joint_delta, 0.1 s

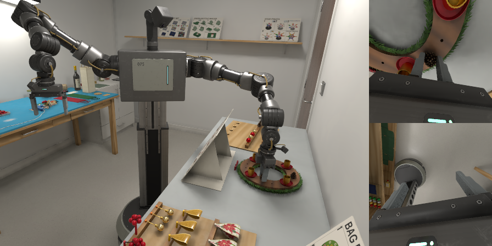R joints -13 128 5 133 -56 20 146, 344 -452 314, 0 0 -100, 0 -100 0, 110. L joints 82 48 -107 68 -66 3 11, 554 478 54, 0 0 -100, 98 -19 0, 27. Torso joints 835. Base. Camera 1397 -43 645, -92 16 -35, 16 99 3

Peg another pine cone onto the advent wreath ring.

L492497499493508499497474 B500500500
